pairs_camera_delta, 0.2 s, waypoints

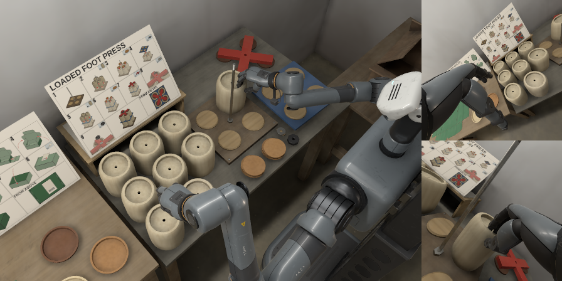R 127 -209 1598, -40 28 87, -75 -65 -13, 13, tips 17 29 123, 25 59 125, 6 59 125, -14 43 56. L -73 175 1043, 0 53 85, 72 59 -37, 96, tips 17 13 122, 29 -106 123, 6 -107 125, -13 -40 67. Base. Camera 1399, 0 -53 -84

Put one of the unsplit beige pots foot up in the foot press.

R: position x=+0 y=+0 z=+1 rotation rx=+0.1 ry=-0.1 rz=+0.1 grip=+3 thumb thumb_x=+0 thumb_y=-1 thumb_z=+0 index index_x=+0 index_y=+1 index_z=+0 middle middle_x=+0 middle_y=+1 middle_z=+0 ring ring_x=+0 ring_y=-1 ring_z=+0 | L: position x=+0 y=+0 z=+0 thumb thumb_x=+0 thumb_y=+0 thumb_z=+0 ring ring_x=+0 ring_y=+0 ring_z=+0 | base forward=+0 left=+0 turn_left=+0.0
